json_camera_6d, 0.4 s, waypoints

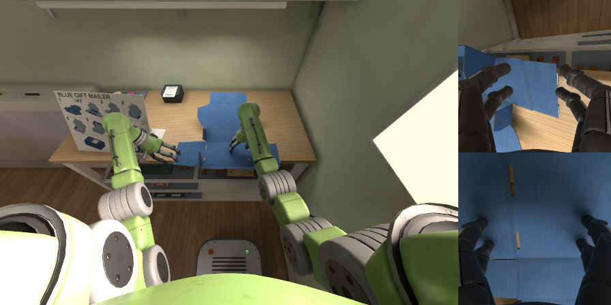R 79 -19 818, 0 57 82, -100 0 0, 124, tips 19 -70 146, 18 70 146, -18 70 147, -18 -70 146. L -276 24 731, 49 49 73, -86 12 50, 64, tips 18 40 147, 18 -40 147, -18 -40 147, -18 40 147. Base. Head 0 55. Camera 1536, 0 -57 -82
{"right": {"position": [0.079, -0.019, 0.818], "rotation": [0.005, 0.825, -0.565, -1.000, 0.003, -0.004], "gripper": 0.124, "thumb": [0.019, -0.070, 0.146], "index": [0.018, 0.070, 0.146], "middle": [-0.018, 0.070, 0.147], "ring": [-0.018, -0.070, 0.146]}, "left": {"position": [-0.276, 0.024, 0.731], "rotation": [-0.159, 0.866, -0.474, -0.859, 0.116, 0.499], "gripper": 0.064, "thumb": [0.018, 0.040, 0.147], "index": [0.018, -0.040, 0.147], "middle": [-0.018, -0.040, 0.147], "ring": [-0.018, 0.040, 0.147]}, "base": [0.000, 0.000, 0.000], "head": [0.000, 0.962]}

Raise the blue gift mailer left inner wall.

{"right": {"position": [0.081, -0.013, 0.824], "rotation": [0.005, 0.820, -0.572, -1.000, 0.003, -0.005], "gripper": 0.121, "thumb": [0.019, -0.069, 0.146], "index": [0.018, 0.067, 0.147], "middle": [-0.018, 0.069, 0.147], "ring": [-0.018, -0.070, 0.147]}, "left": {"position": [-0.275, 0.061, 0.766], "rotation": [-0.018, 0.821, -0.570, -0.882, 0.256, 0.396], "gripper": 0.064, "thumb": [0.018, 0.040, 0.147], "index": [0.018, -0.040, 0.147], "middle": [-0.018, -0.040, 0.147], "ring": [-0.018, 0.040, 0.147]}, "base": [0.000, 0.000, 0.000], "head": [-0.001, 0.962]}
